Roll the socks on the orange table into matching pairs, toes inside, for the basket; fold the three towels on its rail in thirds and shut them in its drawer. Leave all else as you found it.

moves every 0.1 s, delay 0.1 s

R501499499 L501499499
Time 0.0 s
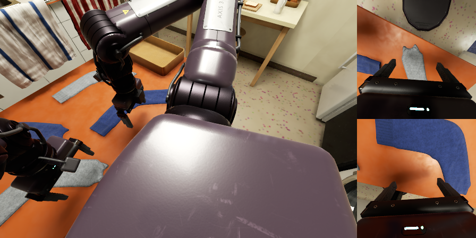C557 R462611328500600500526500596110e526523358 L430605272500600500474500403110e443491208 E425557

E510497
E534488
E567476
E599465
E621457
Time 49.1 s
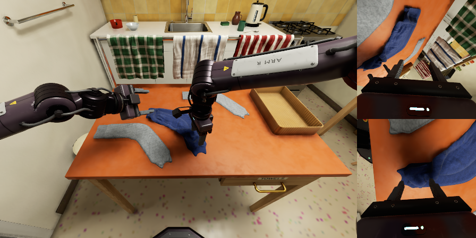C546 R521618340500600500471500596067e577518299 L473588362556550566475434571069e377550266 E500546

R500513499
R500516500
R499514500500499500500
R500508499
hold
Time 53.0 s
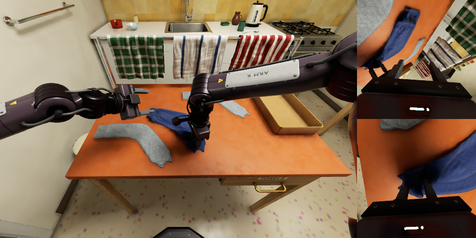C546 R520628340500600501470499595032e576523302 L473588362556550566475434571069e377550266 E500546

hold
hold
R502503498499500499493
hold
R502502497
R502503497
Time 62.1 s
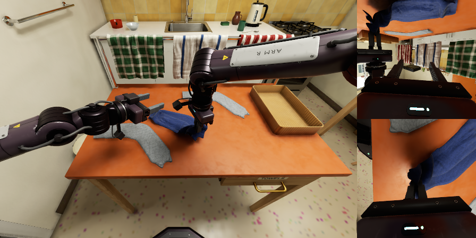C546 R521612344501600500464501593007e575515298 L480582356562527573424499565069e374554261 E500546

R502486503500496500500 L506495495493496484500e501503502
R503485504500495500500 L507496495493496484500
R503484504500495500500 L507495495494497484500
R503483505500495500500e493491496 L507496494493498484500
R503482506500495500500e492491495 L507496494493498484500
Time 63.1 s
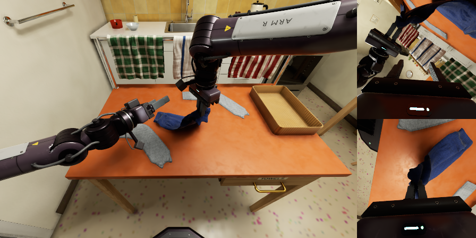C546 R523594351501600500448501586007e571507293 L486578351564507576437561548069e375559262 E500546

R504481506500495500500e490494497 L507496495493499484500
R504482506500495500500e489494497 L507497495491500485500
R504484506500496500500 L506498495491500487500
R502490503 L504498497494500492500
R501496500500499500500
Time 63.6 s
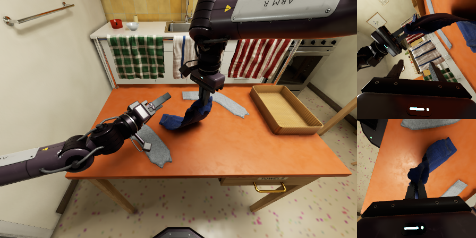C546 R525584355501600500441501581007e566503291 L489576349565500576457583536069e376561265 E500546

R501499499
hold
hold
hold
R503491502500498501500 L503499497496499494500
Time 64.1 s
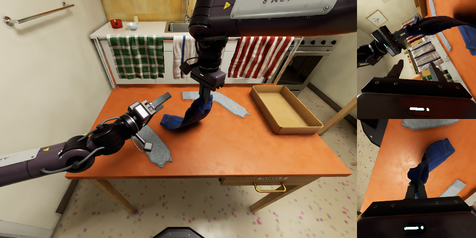C546 R525584355501600500440501580007e566503291 L490576349565501576459585534069e376562265 E500546

R504483505501495502500 L506498495491499488500
R504481505501495501500 L507498494489500487500
R504484505500495500500 L507498495489500487500
R503486505500495500500 L507499495489500486500
R503488504500495500500 L507499495489500486500
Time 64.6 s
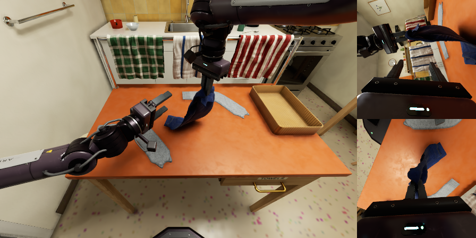C546 R526576359500600500434500575007e563500289 L492576347564500577479596518069e377563266 E500546

R504489503500495500500 L507498496489500487500
R504489503500495500500 L508498496489500487500
R503491502500495500500 L508498495489500486500e503500507
R502493501500495500500 L507498495489500486500
R502496500500495500500 L507498495489500487500
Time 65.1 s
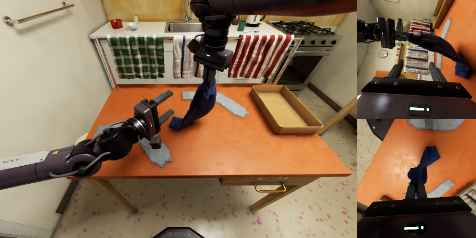C546 R527570361500600500427500568007e558499288 L496575345564500577506600496069e379565269 E500546

R501497500500495500500 L507499495489500487500
L506499496491500489500
L506498497494500492500e503507503
L507498497495501493500e503522496
L506499497494501493500e505538488
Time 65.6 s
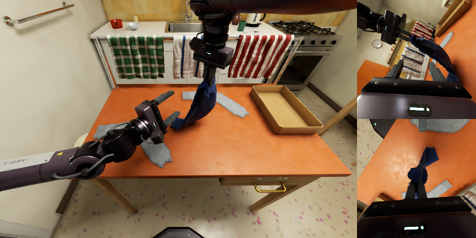C546 R527569361500600500424500564007e556498287 L499575343564499577526594479069e380567270 E500546

L505500497494500493500e508547483
L504499497494500493500e513548481
L503498497494500492500e517547480
L504498497492500491500e526553477
L506499497490500488500e540561473
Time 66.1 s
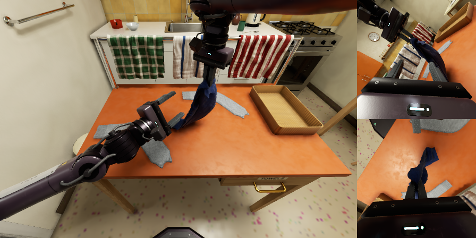C546 R527569361500600500424500565007e557498287 L501575342565500576539586468069e386591261 E500546

L506499497489499487500e551560469
L506499497489499487500e559553469
L507498496489500486500e565544470
L507499496489500486500e569534472
L507499497488500487500e572525474
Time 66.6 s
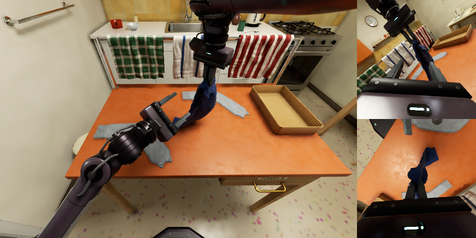C546 R527569361500600500424500565007e556498287 L504574341565499576558565451069e414620245 E500546

L508499496488500487500e573515475
L508499496489500486500e573506476
L507499497490500487500e567499479
L505498498493500491500e545496489
hold
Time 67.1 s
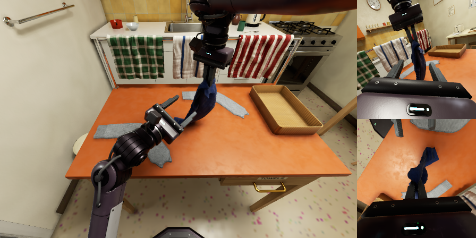C546 R527569361500600500424500565007e556499288 L508574340564500577571538441069e452627230 E500546

hold
hold
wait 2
L500499498
R500499498
Le504499500
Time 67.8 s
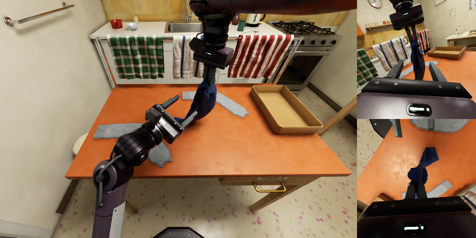C546 R527569361500600500424500565007e556498288 L508574340564500576571536440069e457626229 E500546

hold
R500500498
hold
L499499499
hold
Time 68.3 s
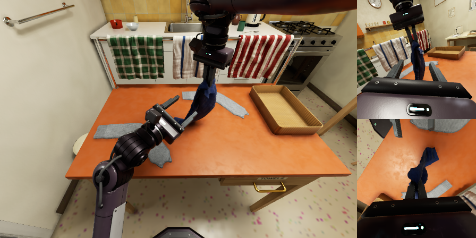C546 R527569361500600500424500565007e556498288 L508574340564500576571536440069e458626228 E500546

hold
L501500500
L507500507499500499500e498502511
L514499514498500499497e496502520
L517499517e499501522
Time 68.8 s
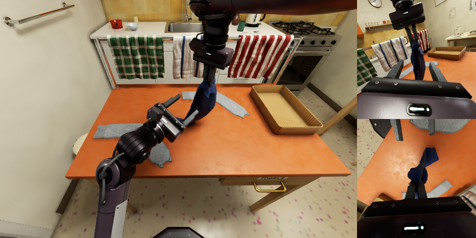C546 R527569361500600500424500565007e556498288 L510574342564500576572535440069e457626230 E500546

L516500517e499501521
L516500517e500500521
L516499517e498499522
L516499517e499498522
L515500517500499500497e499498523
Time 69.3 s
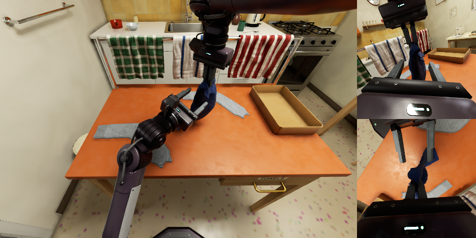C546 R527569361500600500424500565007e556498287 L519575352564500576572534439066e456626242 E500546

L516499517e501497522
L516499517e499495523
L516499517e500494523
L515500517500500500497e500494523
L515499517e502493522
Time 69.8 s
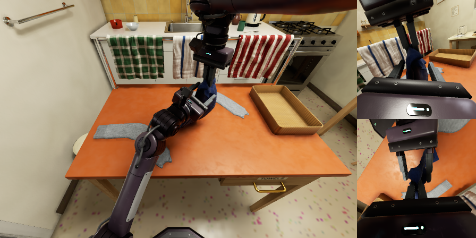C546 R527569361500600500424500565007e556498287 L528575363564501577572534440060e456624254 E500546

L515499516e500493521
L509499509e499495514
hold
hold
hold
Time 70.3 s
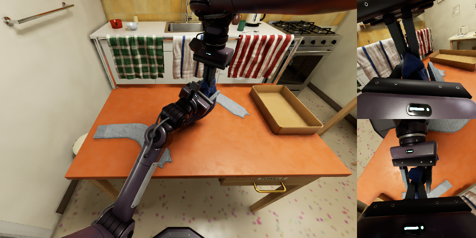C546 R527569361500600500424500565007e556498287 L533575368564501577572534440060e456622262 E500546

hold
hold
L499500500
hold
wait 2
L500499499501501499488
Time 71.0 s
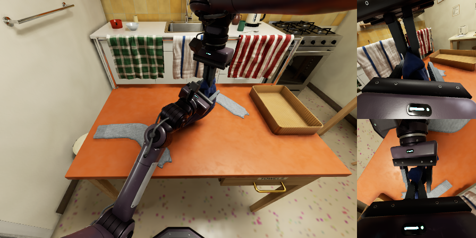C546 R527569361500600500424500565007e556498287 L533575369564501577572534440060e456622262 E500546

L500499498501501499476
hold
L500498498
hold
L500499499
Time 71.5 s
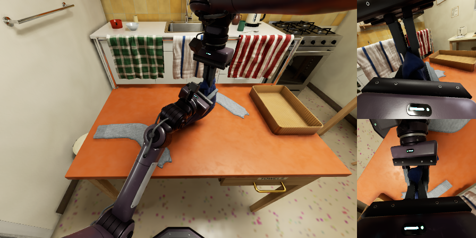C546 R527569361500600500424500565007e556498287 L533575368565500576572534439037e456622261 E500546

hold
L500499499500500500488
hold
hold
L500499498500500500488
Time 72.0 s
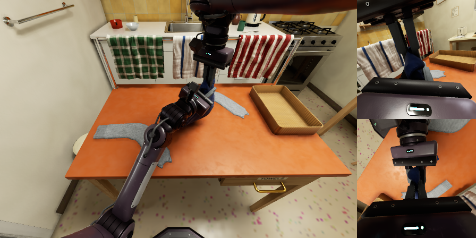C546 R527569361500600500424500565007e556498287 L533575368565500576572534439024e456622262 E500546

hold
L500499498500500500497
L500499499500500500494
L500499499501500500495
hold
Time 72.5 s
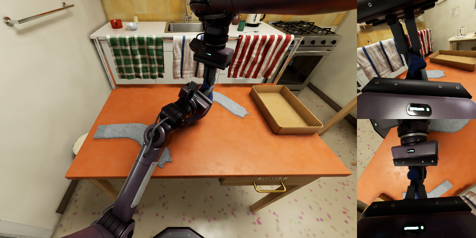C546 R527570361500600499424500565007e556498287 L533574369564500577572534440006e456622262 E500546

hold
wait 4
R498499499501500501513
hold
hold
hold
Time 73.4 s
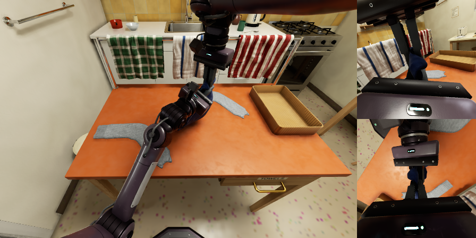C546 R527570361500600500424500565009e557498287 L533575369564499576572534440006e456622262 E500546

R499499499500500500520
R500499499
hold
hold
hold
hold
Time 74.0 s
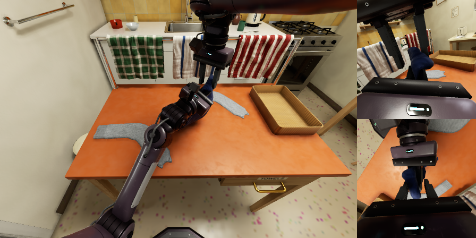C546 R527569361500600500424500565040e557498287 L533575368565499576572535440006e456622261 E500546

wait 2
R500499499500500500503
R500497499
R501494500501500500506 L500500498
R502491502 L500501498
R504488503500500500510 L499501499
R504488504 L499502499
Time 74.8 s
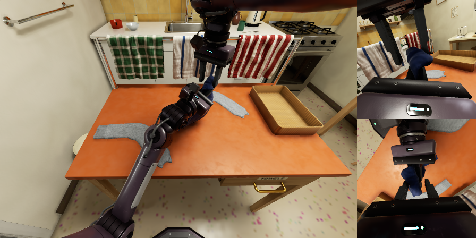C546 R528567362500600500424499565046e556498287 L533575368565499576572535440006e456622261 E500546

R505489505500500500510e486509507 L499503499
R507492506e485517515 L500504499
R507496506501500500510e488516515 L500504499
R504498503e493510508 L500504499
R502499498 L500504499
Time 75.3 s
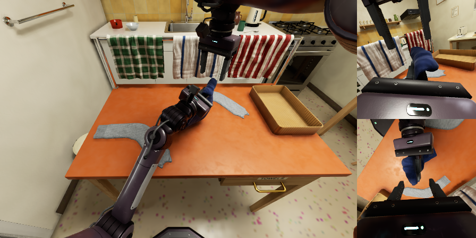C546 R531562366499600500424499564070e550502290 L533577368564499576572535440006e456622260 E500546

L500502498
hold
hold
hold
hold
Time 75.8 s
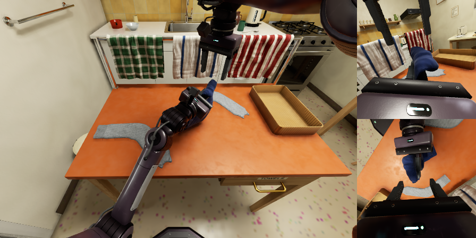C546 R532562366499600501424499564070e550502291 L533578368565499576572535440006e455623260 E500546

hold
R499500498
L500498498
hold
hold
hold
